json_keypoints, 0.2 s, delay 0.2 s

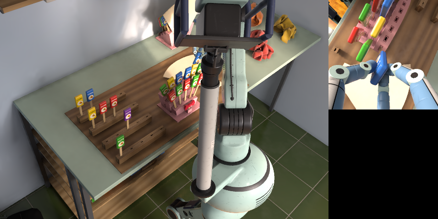R 394 -265 232, -3 47 -88, 100 2 -3, 6, tips 0 -19 146, 5 4 146, -6 4 146. Base. Camera -436 800 1242, 48 -50 -73, -67 -74 6
{"arm": {"points": [397.9, -321.9, 337.1, 381.3, -265.2, 231.9, 406.9, -264.7, 231.2], "thumb": [0.0, -18.9, 146.0], "index": [5.5, 3.8, 145.8], "middle": [-5.6, 3.8, 145.6]}, "base": [0.0, 0.0, 0.000]}

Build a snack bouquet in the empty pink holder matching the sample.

{"arm": {"points": [397.5, -320.6, 332.7, 383.9, -263.6, 227.5, 403.9, -263.3, 227.0], "thumb": [0.0, -17.4, 145.0], "index": [3.4, 2.8, 144.3], "middle": [-3.6, 2.8, 144.1]}}
